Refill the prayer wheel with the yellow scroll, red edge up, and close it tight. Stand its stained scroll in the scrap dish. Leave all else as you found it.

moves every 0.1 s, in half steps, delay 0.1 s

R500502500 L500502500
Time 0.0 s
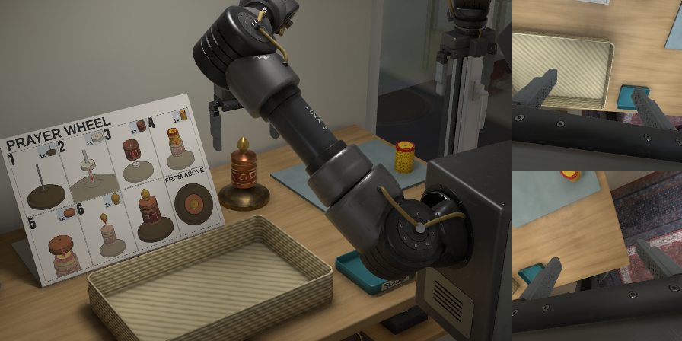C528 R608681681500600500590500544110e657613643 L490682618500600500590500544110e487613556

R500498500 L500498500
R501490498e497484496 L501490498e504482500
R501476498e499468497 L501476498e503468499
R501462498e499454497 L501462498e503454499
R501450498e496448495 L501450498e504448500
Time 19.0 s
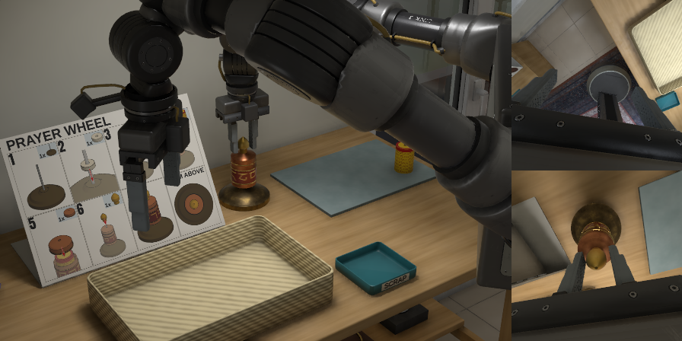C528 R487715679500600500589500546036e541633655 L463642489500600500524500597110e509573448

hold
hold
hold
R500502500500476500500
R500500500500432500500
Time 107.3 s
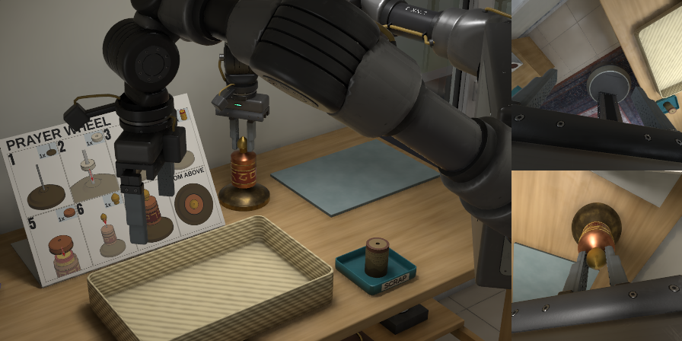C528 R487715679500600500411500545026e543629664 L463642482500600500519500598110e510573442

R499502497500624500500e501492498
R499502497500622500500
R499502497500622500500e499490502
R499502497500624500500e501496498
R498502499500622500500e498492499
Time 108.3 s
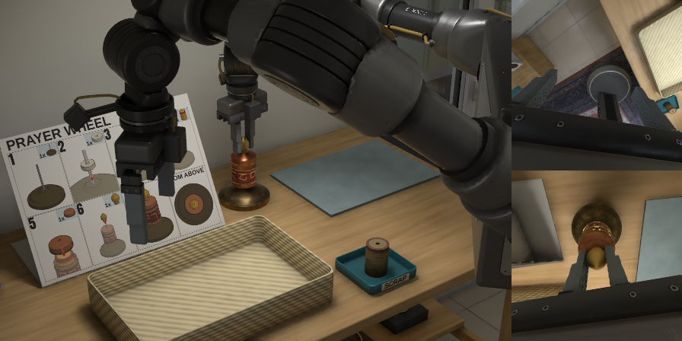C528 R487715679500600500579500562026e543630664 L463642482500600500519500598110e510573443

hold
hold
R500502500500500500515
R498502499500500500510
hold
hold
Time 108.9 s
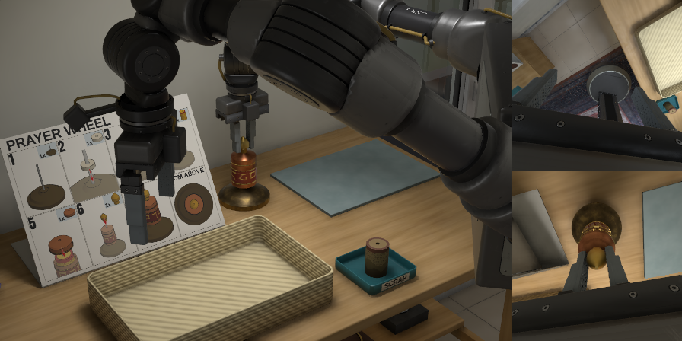C528 R487715679500600500583500555028e543631664 L463642482500600500519500598110e510573442

R502502501500492500500
R502502501500454500500
R502502501500412500500
R500502500500384500500e498470499
R501502498500378500500
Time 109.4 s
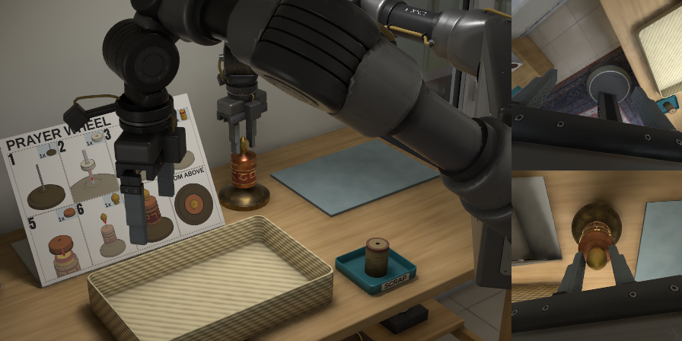C528 R487715679500600500565500576036e543630664 L463642482500600500519500598110e510573442

R500500500500378500500
R500502500500380500500
R500500500500378500500
R500502500500378500500e499490497
R500502500500378500500
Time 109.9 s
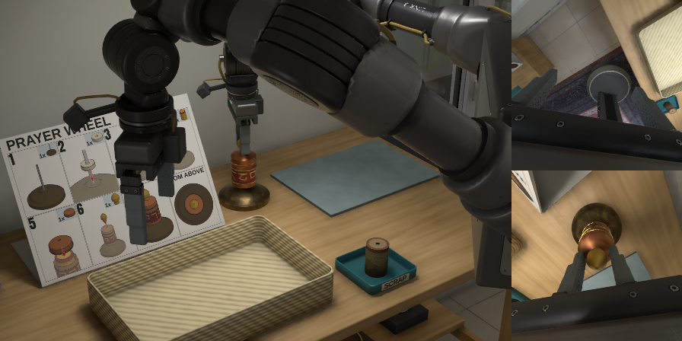C528 R487715679500600500469500595036e543625663 L462642482500600500519500598110e510572442

R500502500500378500500e499498497
R500500500500380500500e499500497
R500502500500378500500
R500502500500378500500e500496500
R501504498500378500500
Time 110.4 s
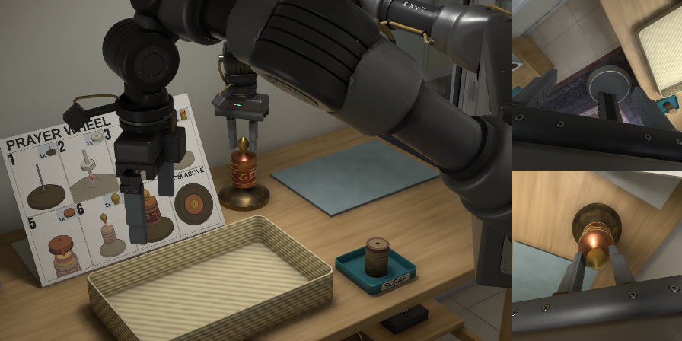C528 R487715679500600500403500523036e542624663 L462642482500600500518500598110e510572442

R500502500500378500500e503500503
R500502500500378500500
R502502501500378500500e502496501
R500500500500378500500e503496503
R500502500500378500500
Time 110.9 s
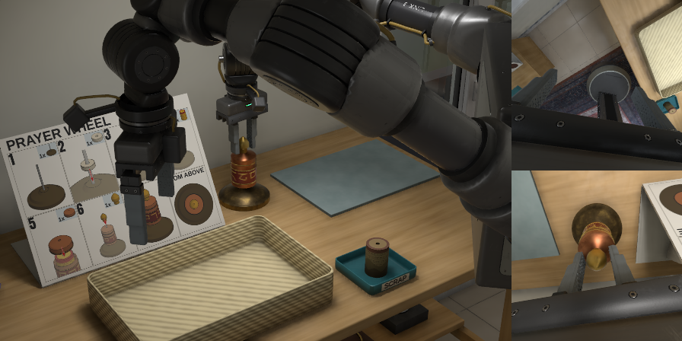C528 R487715679500600500430500429036e542624663 L462642482500600500519500598110e510572442

R500502500500378500500e502496501
R498502499500376500500e503498503
R500502500500378500500
R500502500498380499500e501494503
R500500500498378499500e501496503
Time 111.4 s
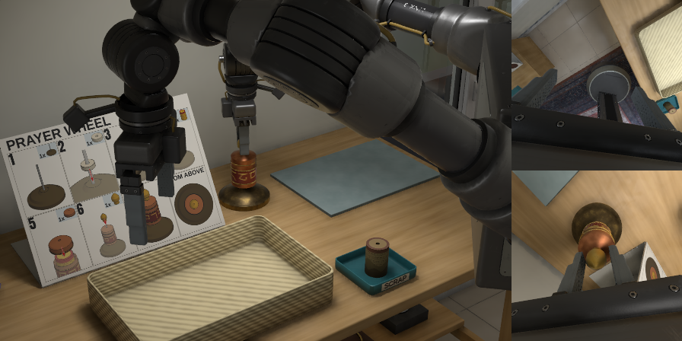C528 R487715679500600501525501403036e542625663 L462642482500600500519500598110e510573443

R502502501500378500500
R500502500500384500500
R500502500500424500500
R501502498500466500500
hold
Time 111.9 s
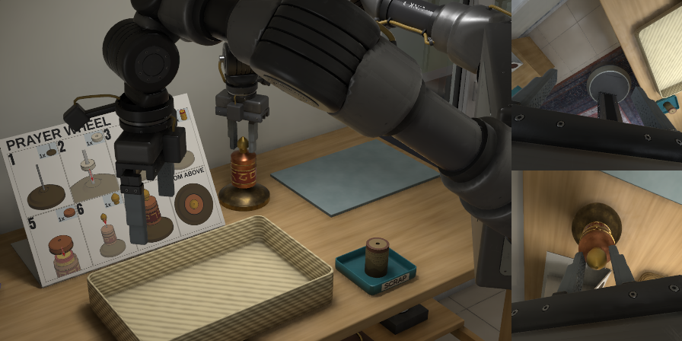C528 R487715679500600500592500462036e542623663 L462642482500600500519500598110e510573443

hold
hold
R500502500500502500464
hold
hold
hold
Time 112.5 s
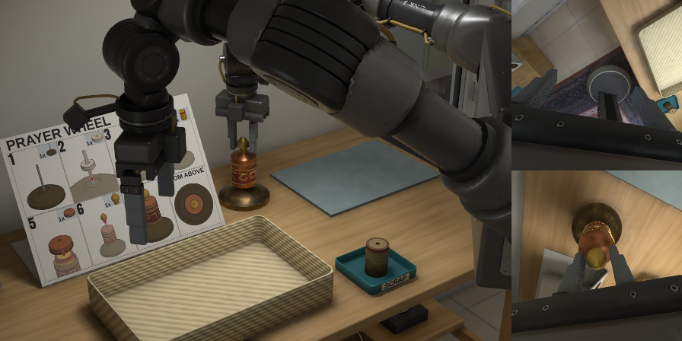C528 R487715679500600500593500464034e542623663 L462642482500600500519500598110e510573443

hold
hold
R500502500500524500500
R500502500500568500500
R500502500500604500500
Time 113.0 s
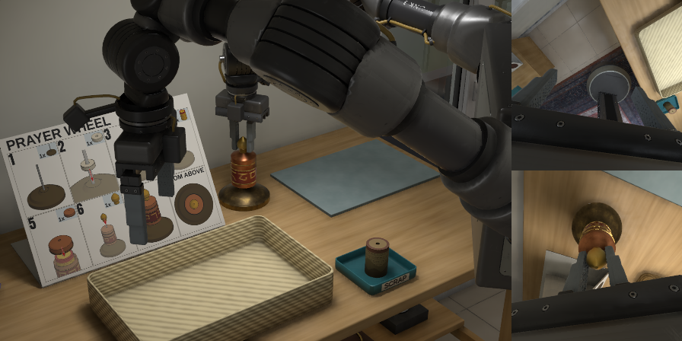C528 R487715679500600500589500455026e542623663 L462642482500600500519500598110e510573443

R500502500500618500500
R500502500500622500500
R500502500500622500500
R501502498500622500500
R501502498500622500500e500504504
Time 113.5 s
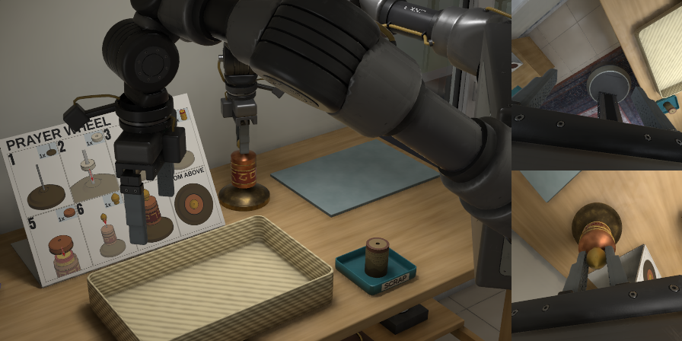C528 R486715679500600500511500401026e543628664 L462642482500600500519500598110e510573443

R501502498500622500500e499496502
R501502498500620500500
R501502498500622500500e500494500
R501502498500622500500e501490498
R501502498500620500500
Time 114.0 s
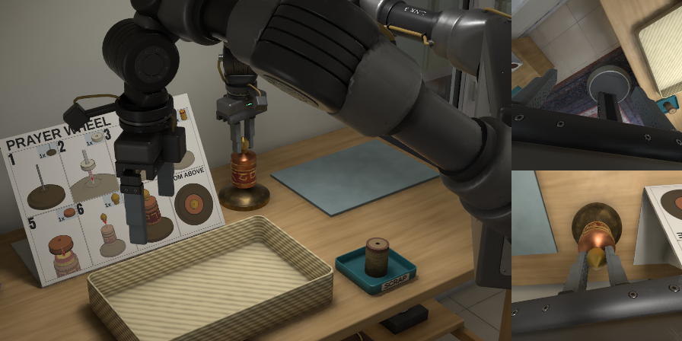C528 R487715679500600500420500440026e543629663 L462642482500600500519500598110e510573443

R501502498500620500500e502496505
R501502498500622500500
R501502498500622500500e502492501
R499502497500622500500
R499502497500622500500e499490502
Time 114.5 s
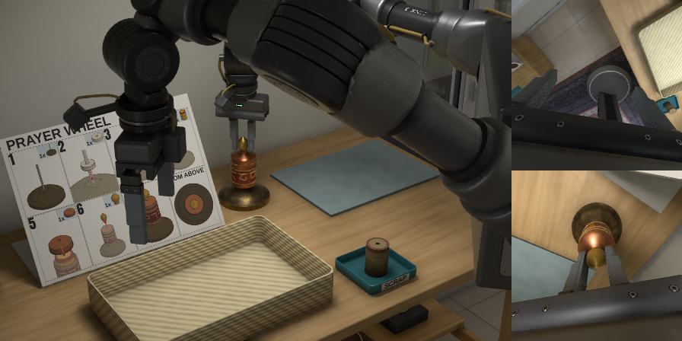C528 R487715679500600500407500537026e543629664 L462642482500600500519500598110e510573443

R499502497500622500500
R499502497500622500500e502490501
R499502497500622500500
R499502497500622500500e502492501
R498502499500622500500e501494503
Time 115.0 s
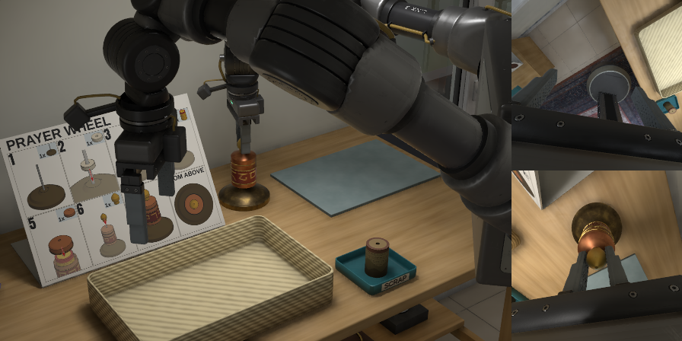C528 R487715679500600500483500599026e543629664 L463642482500600500519500598110e510572442

R498502499500622500500
R498502499500622500500e499498502
R498502499500622500500
R498502499500598500500
R498502499500554500500
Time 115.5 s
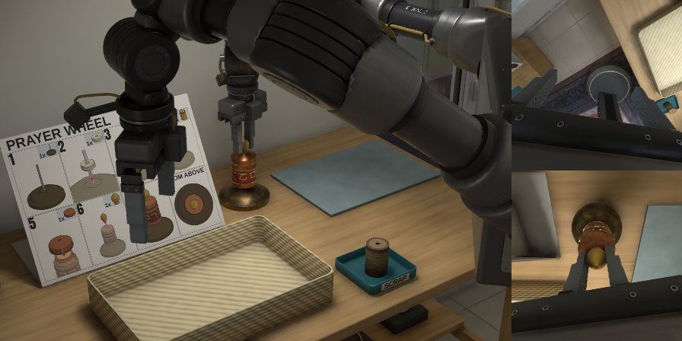C528 R487715679500600500575500566026e543630664 L463642482500600500518500598110e510572442

R498502499500518500500
hold
hold
R500502500500500500514
R500502500500498500510
hold
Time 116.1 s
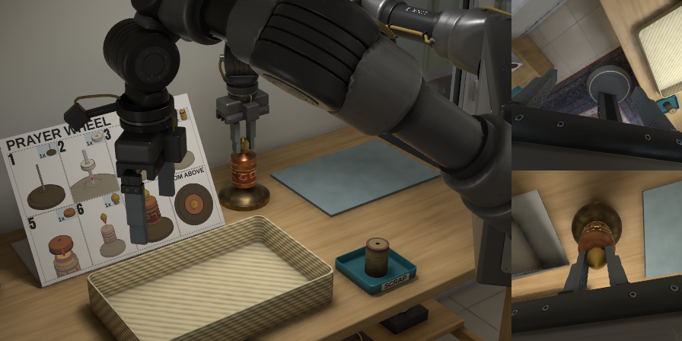C528 R487715679499600500584501554026e543631664 L463642482500600500519500598110e510572442

hold
R500502500500494500500
R500502500500456500500e496480499
R500502500500412500500 Le503496503
R500502500500384500500e498468499
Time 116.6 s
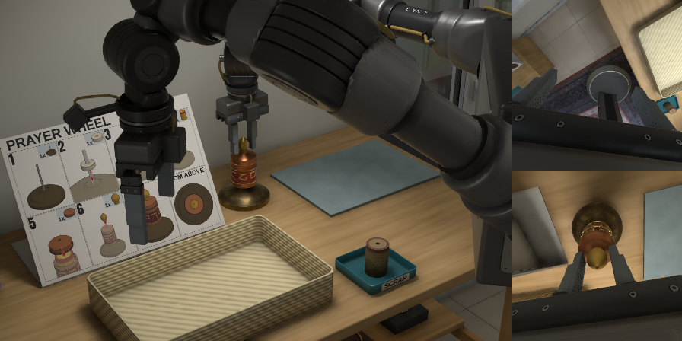C528 R487716679500600500578500562036e543630664 L463642482500600500518500598110e510572442

R502504501500378500500
R497498501500378500500
R500502500500376500500
R501502498500376500500
R501502498500378500500e501492503
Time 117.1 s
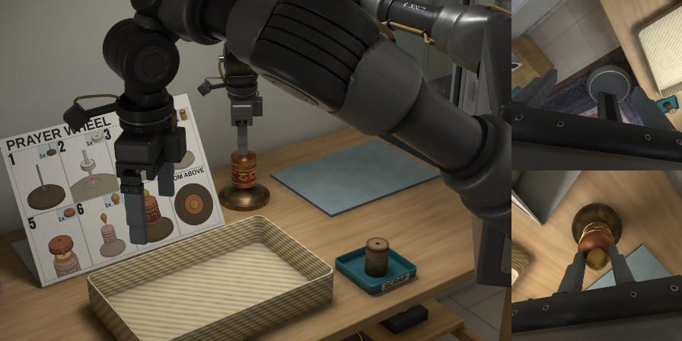C528 R487716679500600500489500599036e542625663 L463642482500600500519500598110e510572442

R500502500500380500500e500502500
R499502502500378500500
R502502501500378500500e502494501
R500500500500378500500e501494503
R500502500500378500500e501498503
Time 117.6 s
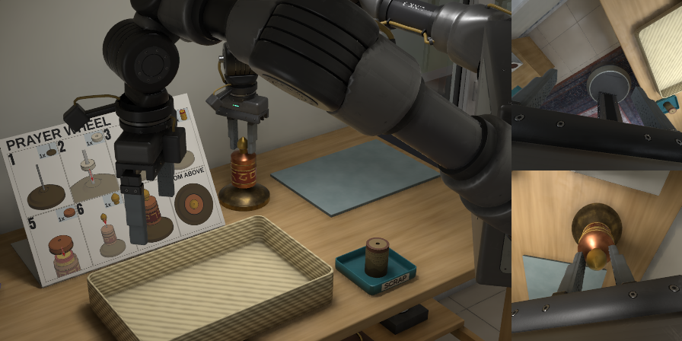C528 R487716679500600500409500542036e542624663 L462642482500600500519500598110e510572442

R500502500500378500500
R500504500500376500500e501496503
R500500500500376500500e502498505
R500502500500378500500e502502505
R502502501500378500500
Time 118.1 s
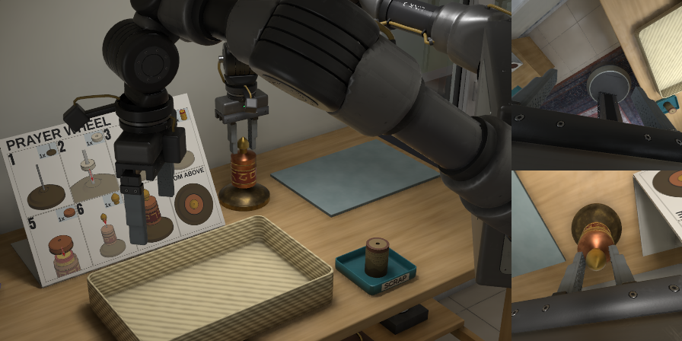C528 R487715679500600500417500444036e542625663 L462642482500600500519500598110e510572442

R500504500500378500500e503494503
R498500499500378500500e503492503
R500502500500378500500e502498501
R500500500500378500500e502494501
R500502500500378500500e503498503
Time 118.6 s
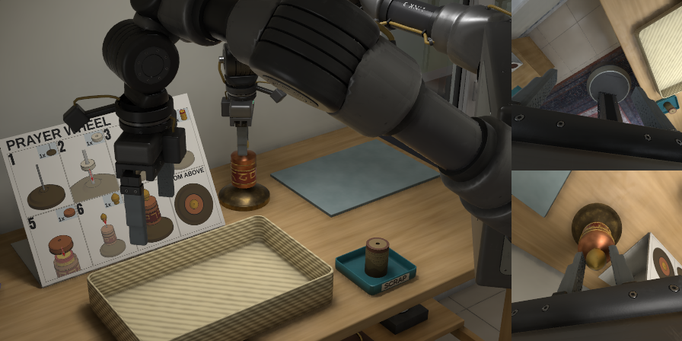C528 R487715679500600500505500400036e542624663 L462642482500600500519500598110e510572442

R500502500500386500500
R500502500498424499500
R500502500498466499500
R500502500
hold
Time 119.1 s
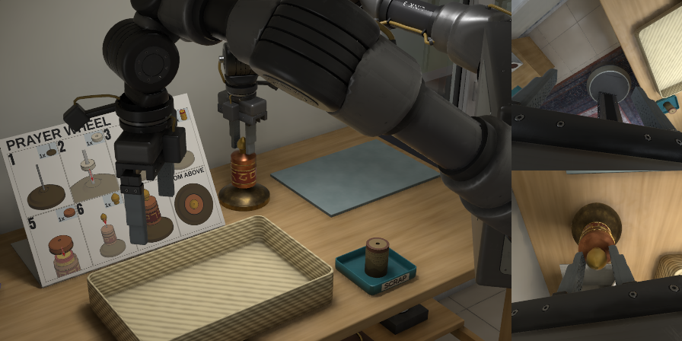C528 R487716679500600500572500431036e542624663 L462642482500600500519500598110e510572442

hold
R500502500500500500464
hold
hold
hold
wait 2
